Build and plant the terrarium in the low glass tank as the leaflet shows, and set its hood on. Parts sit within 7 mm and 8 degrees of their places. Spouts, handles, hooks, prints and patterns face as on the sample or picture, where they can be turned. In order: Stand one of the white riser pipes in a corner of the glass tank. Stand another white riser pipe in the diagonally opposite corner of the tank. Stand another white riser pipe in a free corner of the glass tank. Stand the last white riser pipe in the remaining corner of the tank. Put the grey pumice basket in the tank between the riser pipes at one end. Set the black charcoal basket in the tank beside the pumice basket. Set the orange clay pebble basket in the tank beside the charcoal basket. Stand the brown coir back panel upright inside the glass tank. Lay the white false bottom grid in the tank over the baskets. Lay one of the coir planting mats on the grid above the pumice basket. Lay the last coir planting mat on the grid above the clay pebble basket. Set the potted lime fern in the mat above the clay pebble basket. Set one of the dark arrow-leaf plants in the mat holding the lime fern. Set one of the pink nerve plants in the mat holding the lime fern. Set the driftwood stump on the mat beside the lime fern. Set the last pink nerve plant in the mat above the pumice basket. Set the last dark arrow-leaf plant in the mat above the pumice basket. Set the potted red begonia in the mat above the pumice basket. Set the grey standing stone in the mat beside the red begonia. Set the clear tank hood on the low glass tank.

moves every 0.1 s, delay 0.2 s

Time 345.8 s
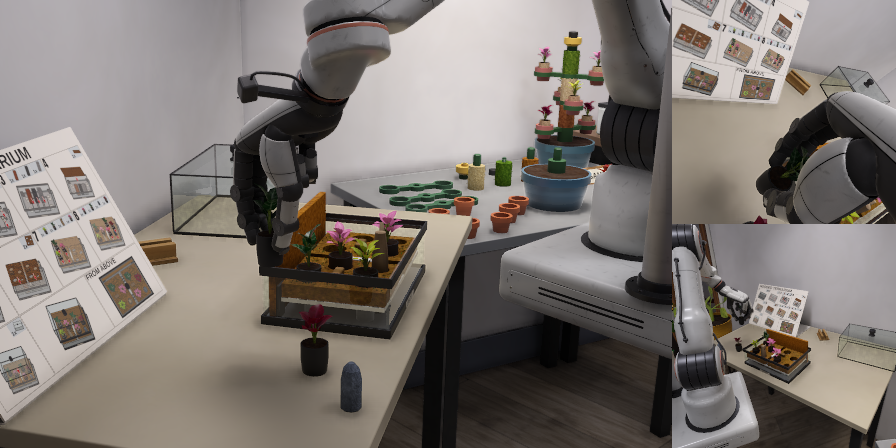C517 R480579516499600499449500586025t522543676i534589678m509589677r486561580l469559572e583478544

R514489552501517499500
R514493552501517499500
R514497553502516499500
R514500553502516499500
R514504552501516500500
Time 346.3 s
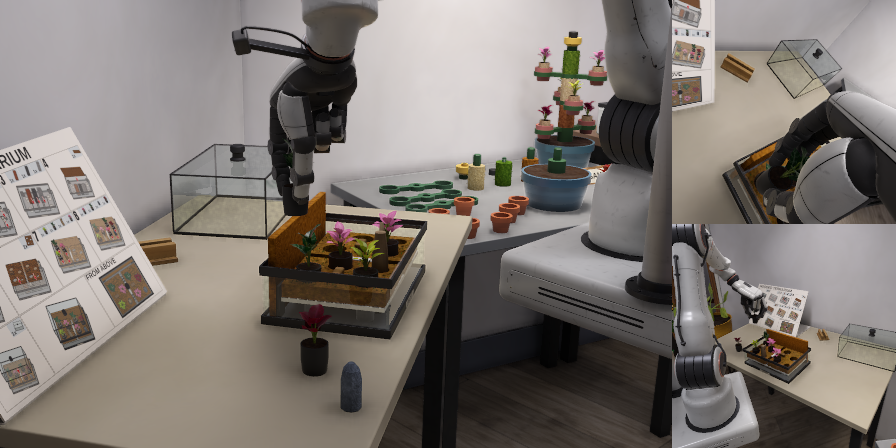C517 R487572542500600499477501597025t522543676i534589678m509589677r486561580l469559572e589474553

R514508551501515500500
R514512549501514499500
R513516547502513499500
R512521541502511499500
R510524534501510500500
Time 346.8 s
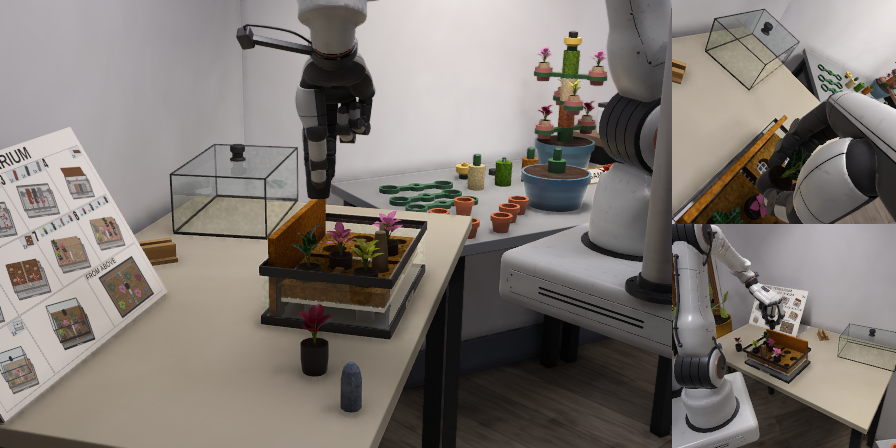C517 R495575570500600499506501600024t522543676i534589678m509589677r486561580l469559572e592472560

R508526527501508500500
R506526520501506500500
R505527513501506500500
R503525507501505500500
R502521503
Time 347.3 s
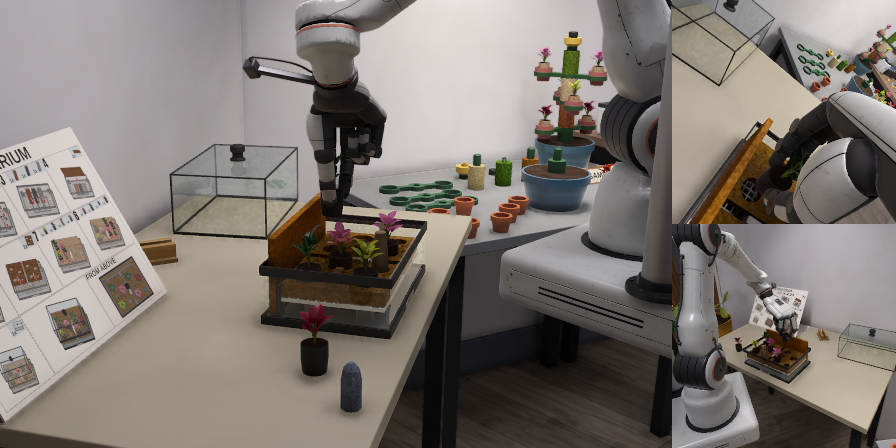C517 R500588587500600499523501597024t522543676i534589678m509589677r486561580l469559572e587474563

R501516501
R501509500
R501502500
hold
hold
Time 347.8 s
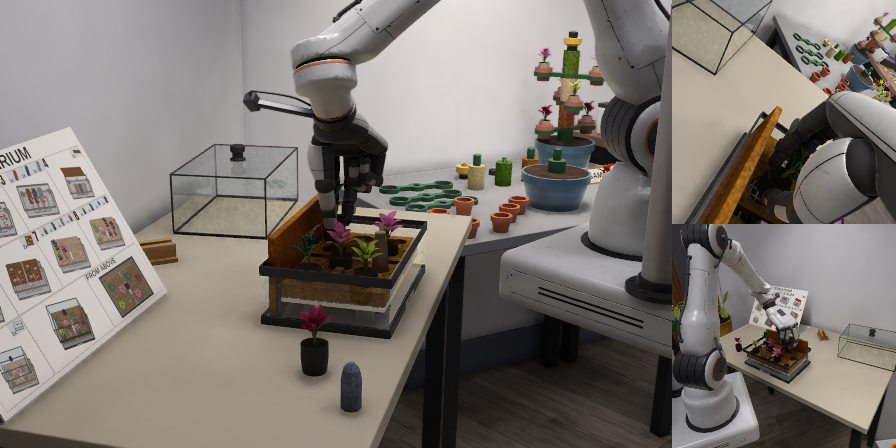C517 R500599589501600500527500596024t522543676i534589678m509589677r486561580l469559572e581476563

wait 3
R501499500
hold
Rt500508498i499494498m500497499
R501499500
hold
R501500500
R500501500
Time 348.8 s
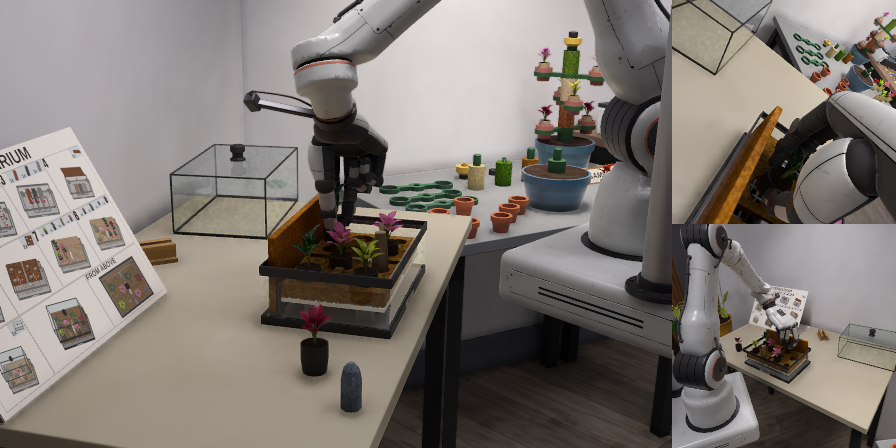C517 R500599589501600500527500596024t521543676i534588678m509589677r486561580l469559572e581476563

R500502500
R501502500
R501504500
R501506500
R501508500
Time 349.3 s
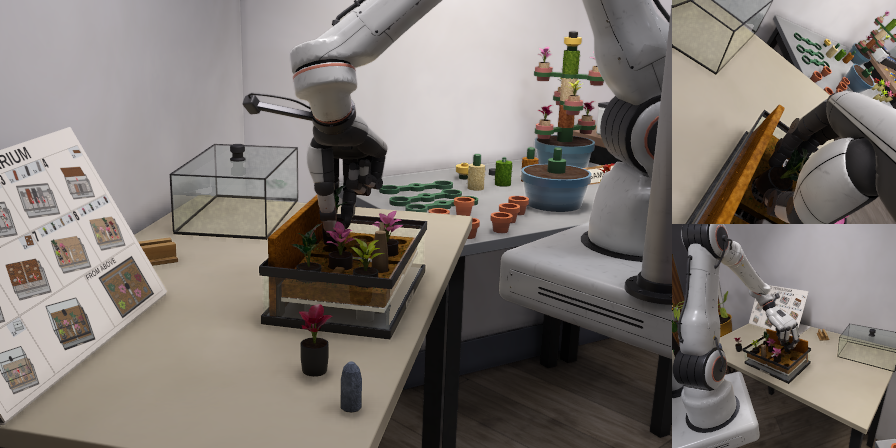C517 R500600589501600500527500596024t521543676i534588678m509589677r486561580l469559572e580476563

R501507500
R501507500
R501506500
R501505500
R501504501
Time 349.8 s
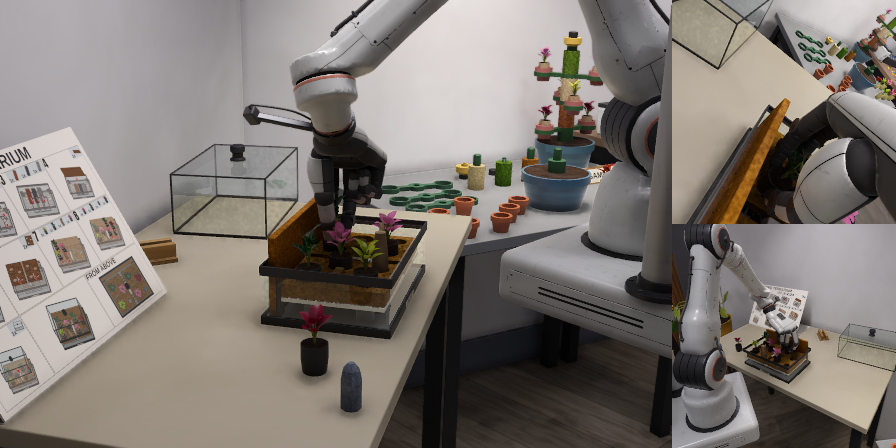C517 R500604588501600500527500596024t521543676i534588678m509589677r486561580l469559572e578477562

R501502501
hold
hold
Rt501506499i499496499
R501500500t500502500i500499500m500499500
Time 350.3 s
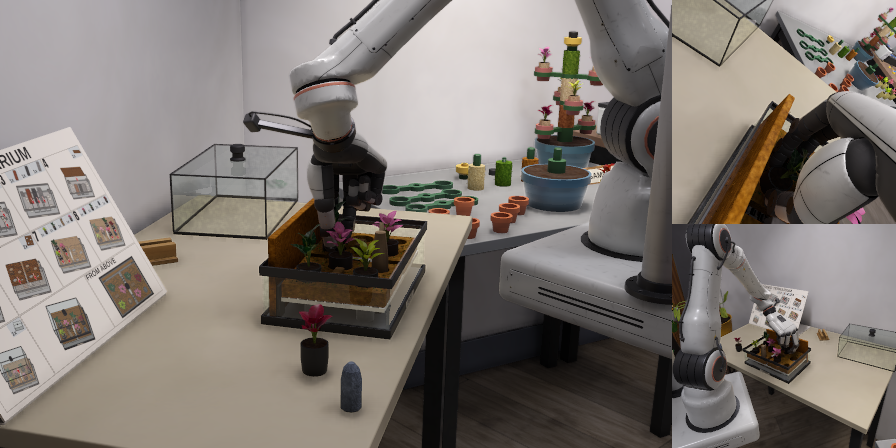C517 R500606589501600500527500596024t521543676i534588678m509589677r486561580l469559572e577478562

Rt500499500i500501500m500501500
Rt500499500i500501500m500502500
Rt500498500i500502500m500502500
Rt500498500i500502500m500503500
Rt500495500i500507500m500506500r500499502l500499502
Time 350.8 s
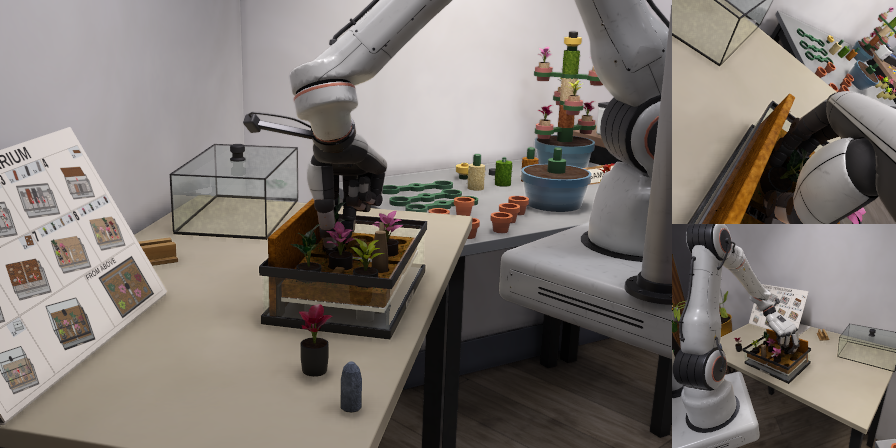C517 R500606589500600500527500596028t521541676i534590678m509590677r486561580l469559572e577478562

Rt501489500i500512500m500511500r500500505l500499504
Rt501488500i500513500m500513501r500498505l500498504
Rr500497509l501498507
Ri500504500l501498506
Rr500499507l500501504
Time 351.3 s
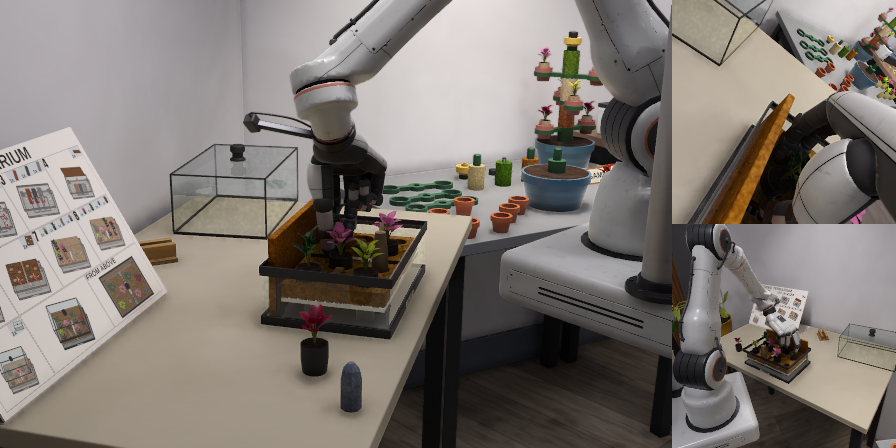C517 R500606589500600500527500596054t521529676i534604678m509604678r486559585l469557577e577478562

Rr500500503l501500502
Rr500500502l501500502
hold
Rl500499502
hold
R501498500
R501492500
R501484500
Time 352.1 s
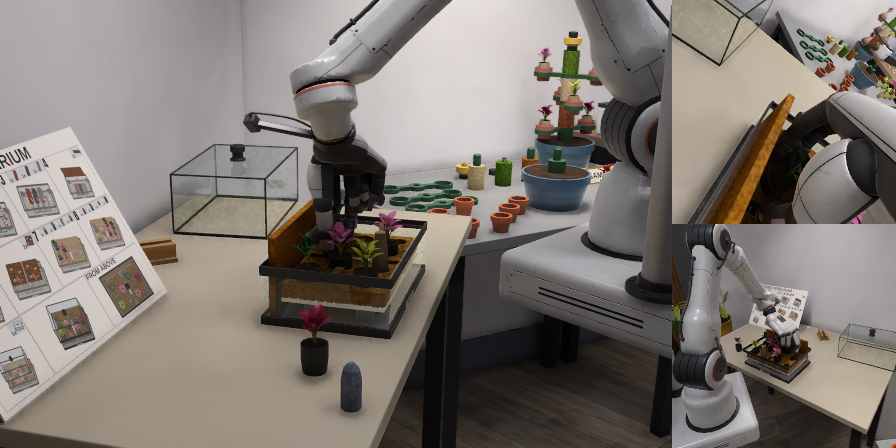C517 R500606589500600500527500596058t521527676i534606678m509606678r486557593l469555585e577478562

R501477500
R501472501
R501468501
R501467500
R501471500
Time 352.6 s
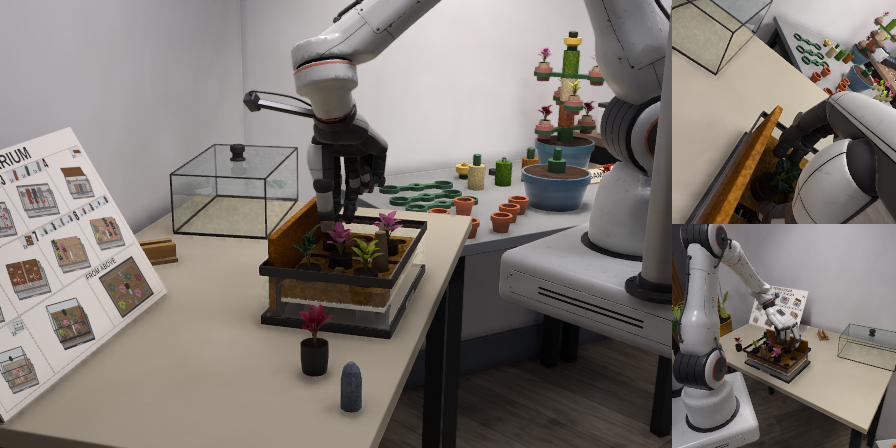C517 R500597589500600500527500596058t521527676i534606678m509606678r486557593l469555585e582476563

R501478500
R500488500
hold
hold
hold
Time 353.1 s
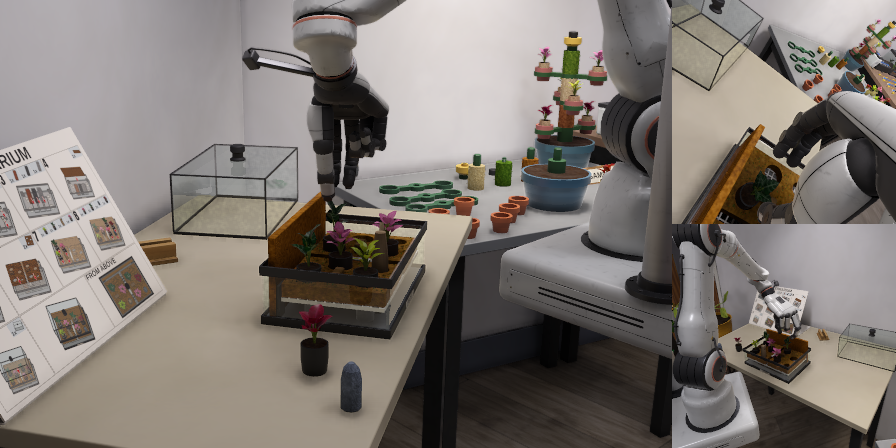C517 R500583588500600500527500596058t521527676i534606678m509606678r486557593l469555585e588473563

Rt500508500i496493500m497491500r500494498l502496499
Rm496493502
Rm498487496r500494498l502496499
Rm501487495r500496500l502498501
Rm501487495r500497501l502498502
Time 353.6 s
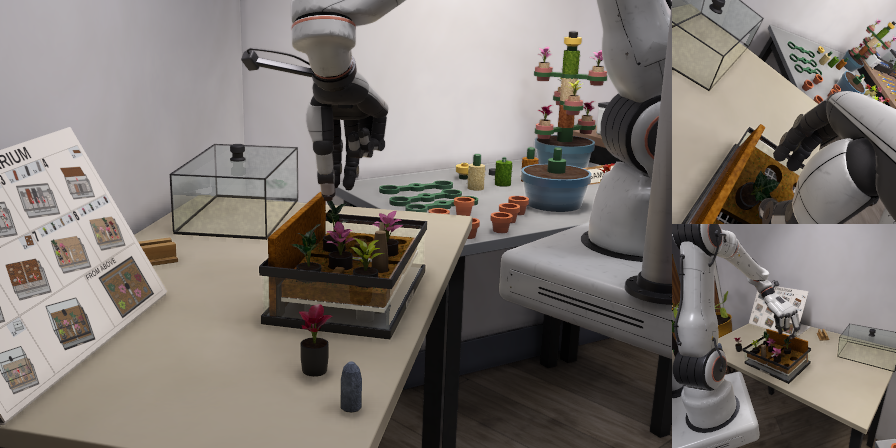C517 R500584588500600500527500596046t521533676i531601678m506600679r486552592l471552584e588473563

Rm501487494
Rm500488494
Rm500488493
Rm500489493
Rm500489492
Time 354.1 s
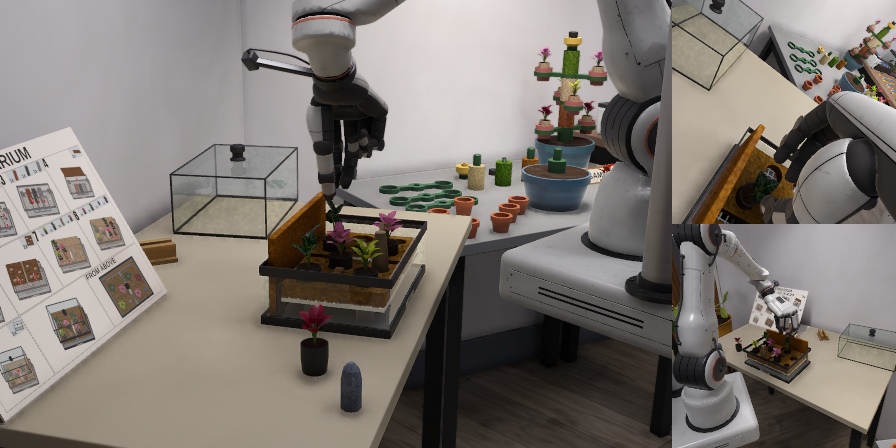C517 R500584588501600500527500596033t521535676i530599678m507579670r487548593l472549585e588473563

Rm501489492
Rm501490491
R501498499m502490491
R502492491500499501500m502491491
R502487481501497503500m500491490
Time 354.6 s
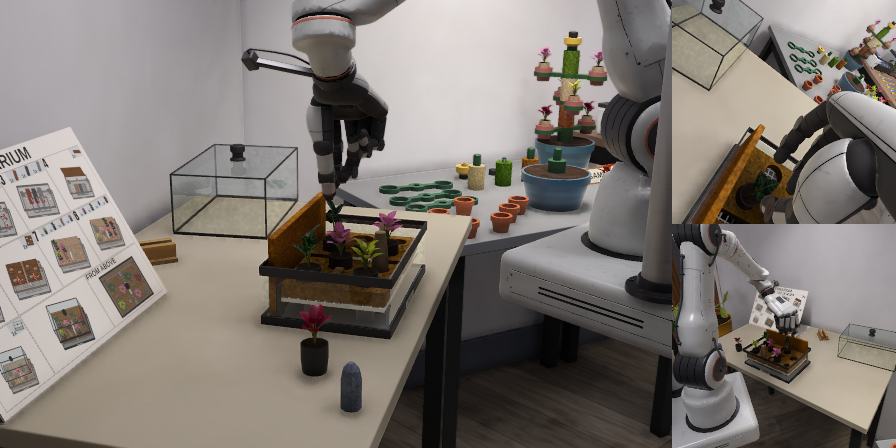C517 R500584588500600500527500596024t521535676i530599678m507560657r487548593l472549585e588473563

R503488467501495504500m500492490
R504491455501494506500m499492490
R504495450501493507500m499493490
R504497450500491508500m500494490
R504501450500490508500m500496492
